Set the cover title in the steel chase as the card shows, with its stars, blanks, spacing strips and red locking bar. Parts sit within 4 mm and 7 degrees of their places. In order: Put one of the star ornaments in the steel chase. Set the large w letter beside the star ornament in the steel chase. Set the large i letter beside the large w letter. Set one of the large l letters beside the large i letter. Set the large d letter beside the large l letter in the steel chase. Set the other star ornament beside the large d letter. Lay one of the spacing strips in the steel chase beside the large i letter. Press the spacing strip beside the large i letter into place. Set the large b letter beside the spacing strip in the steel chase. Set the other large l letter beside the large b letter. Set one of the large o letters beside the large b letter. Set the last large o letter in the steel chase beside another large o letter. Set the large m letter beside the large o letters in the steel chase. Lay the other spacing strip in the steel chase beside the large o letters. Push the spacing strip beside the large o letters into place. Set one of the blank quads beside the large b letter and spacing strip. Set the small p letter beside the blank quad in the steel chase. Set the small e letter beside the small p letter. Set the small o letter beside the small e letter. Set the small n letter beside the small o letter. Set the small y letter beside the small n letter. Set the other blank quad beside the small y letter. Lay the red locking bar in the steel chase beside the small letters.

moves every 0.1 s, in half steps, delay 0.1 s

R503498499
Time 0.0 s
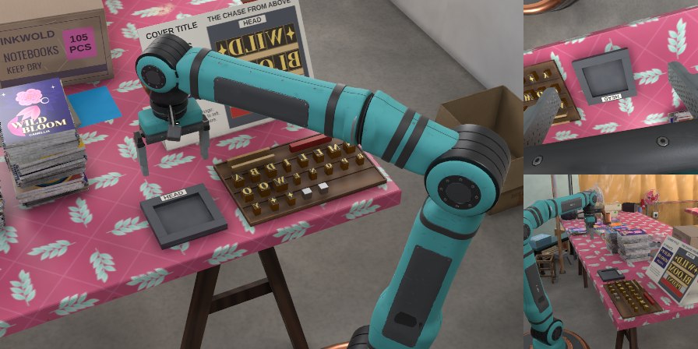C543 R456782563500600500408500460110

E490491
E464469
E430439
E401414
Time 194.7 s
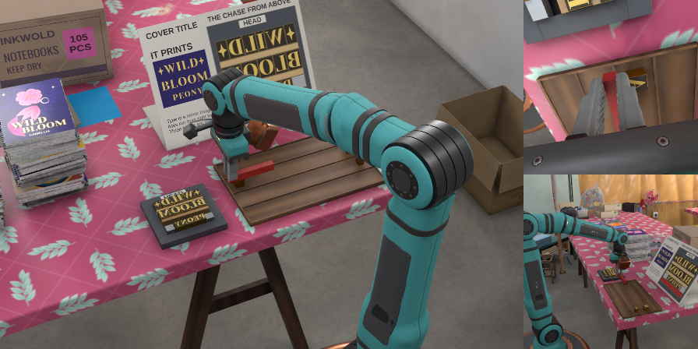C543 R478833610501600500458500591013

R397504383
R398506385
R402508392
R408508399
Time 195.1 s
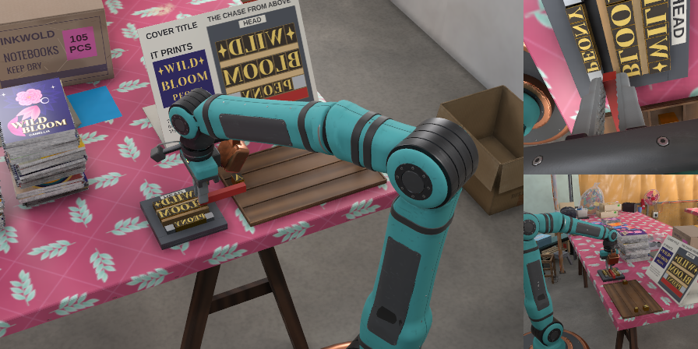C543 R462834593501600501458500591013

R422508411
R438506430
R459504450
R474502470
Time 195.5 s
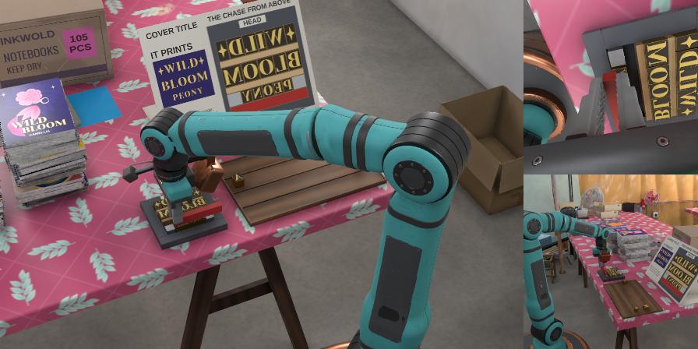C543 R450836580500600500458500591013

R488502483
hold
hold
hold
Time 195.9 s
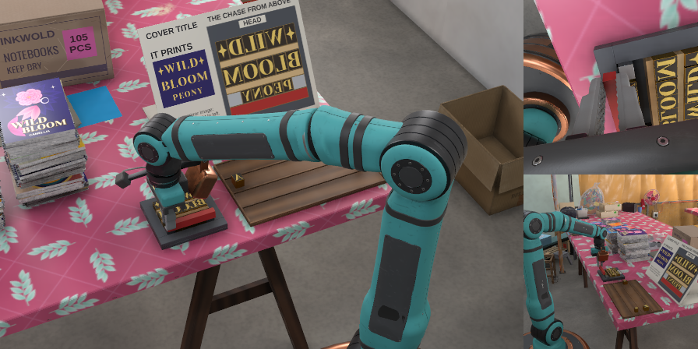C543 R448837577500600500458500591013

hold
hold
hold
R504496502
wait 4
R501508498
R502520496
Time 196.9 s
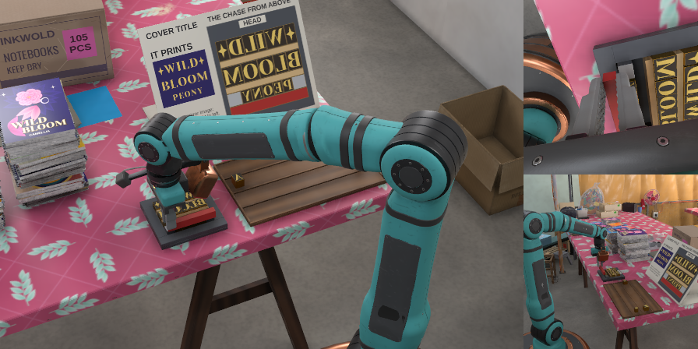C543 R448836577500600500458500591013

R501528498500498500500
R500528500
R499520506
R498510510
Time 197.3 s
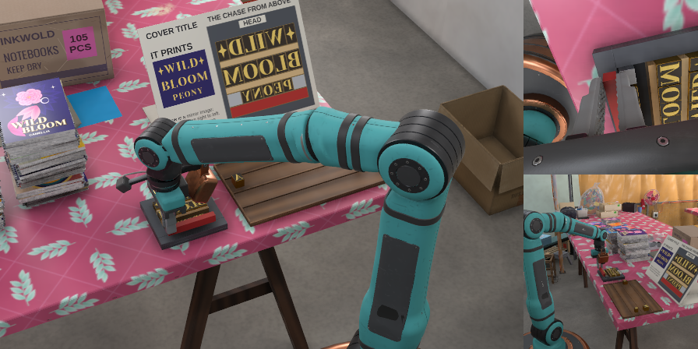C543 R448840577500600500458500591013

R496502514
R496498514
R496498514
R496498514
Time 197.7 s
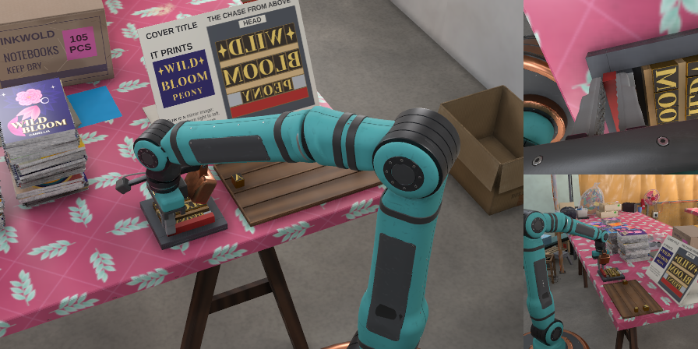C543 R447842579500600500458500591013

R495498511
hold
R498496504
hold
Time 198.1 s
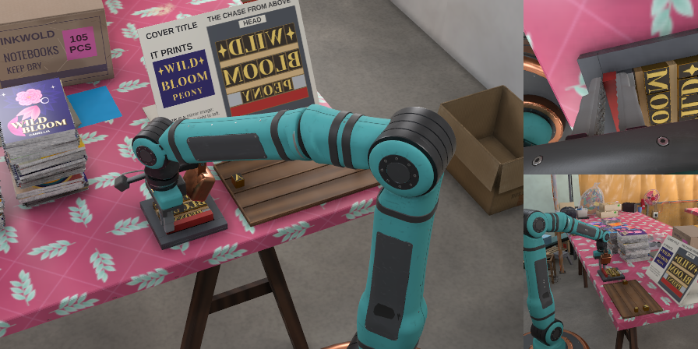C543 R446842581500600500458500591013

hold
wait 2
R503496499499500506500
R504494500497500512500
R508496502
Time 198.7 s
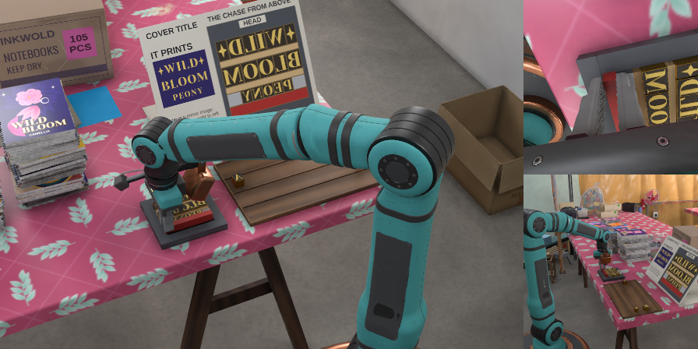C543 R446842581500600499458500591013

R512498503
R510504502
R506506501
R503508499
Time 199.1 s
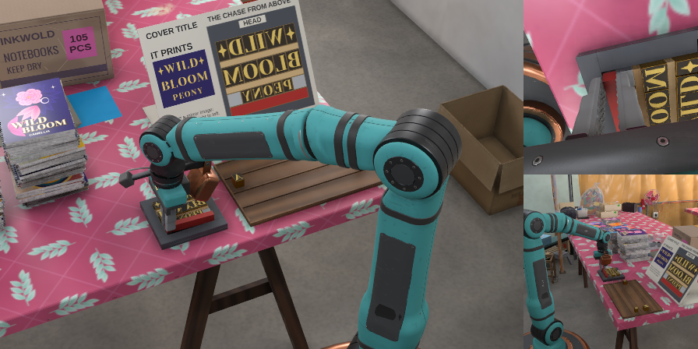C543 R447842581495600498458500591013

R503508499
hold
R503502499500500500510
R503498499500500500505
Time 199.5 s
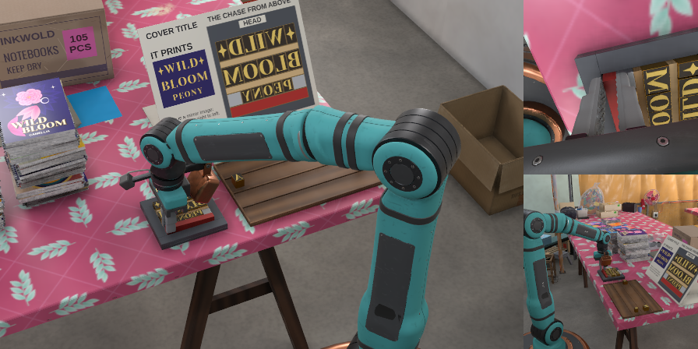C543 R447843581495600498458500591013

hold
hold
hold
hold
hold
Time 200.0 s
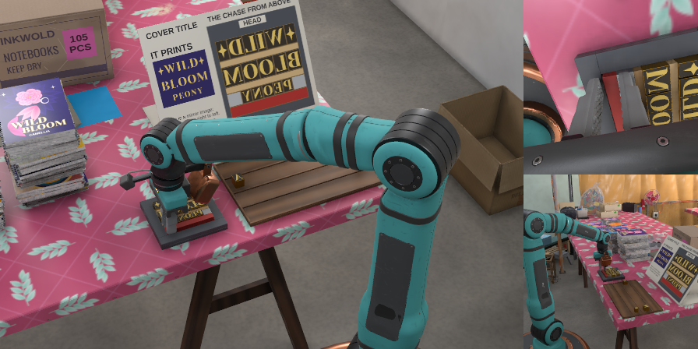C543 R447843581495600498458500591018

R503486499
R502476501
R504466506501500498500
R506462516
R509450528502500496500
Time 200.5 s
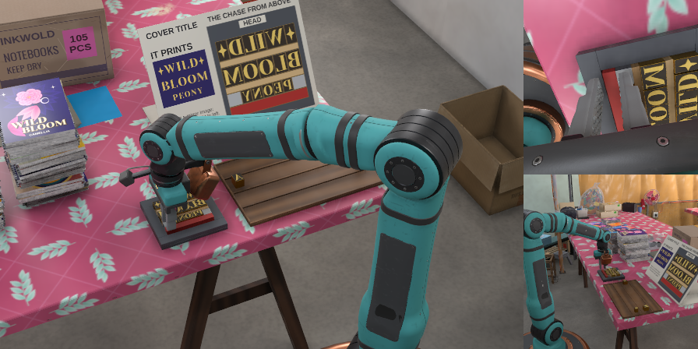C543 R447840581495600498458500591018

R512438541502500496540
R513428548502500496540
R514426551502500496540
R514432546503500495540
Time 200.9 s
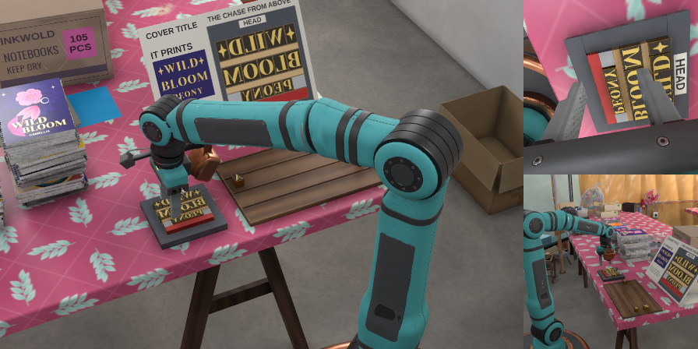C543 R448831588497600499458500591062

R511442538503502495540
R507460528
R506474516
R503486508
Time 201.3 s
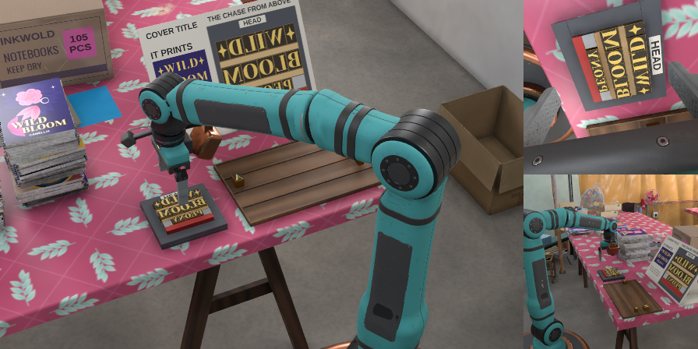C543 R450823594500600500459500591110

hold
hold
hold
hold
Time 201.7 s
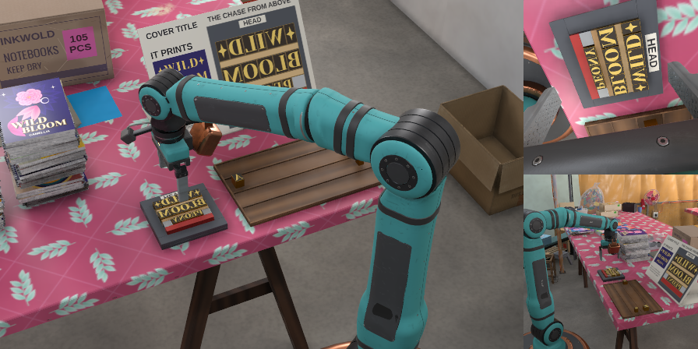C543 R450822594500600500459500591110

hold
hold
hold
hold
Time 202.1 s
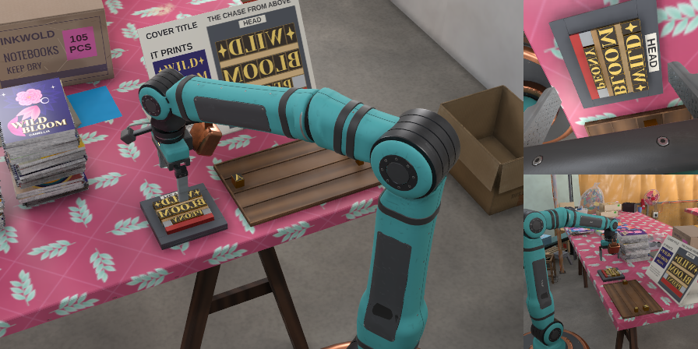C543 R450822594500600500459500591110

hold
hold
hold
hold
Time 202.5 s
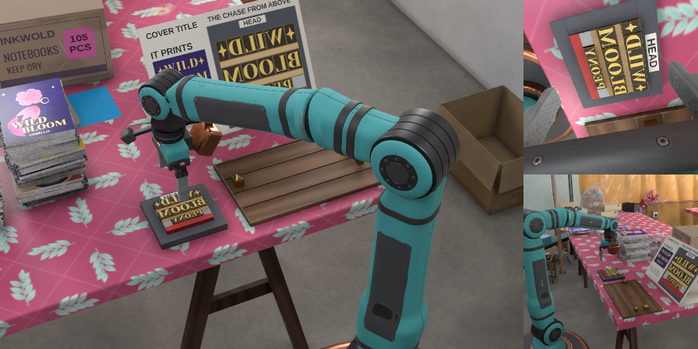C543 R450822594500600500459500591110

done
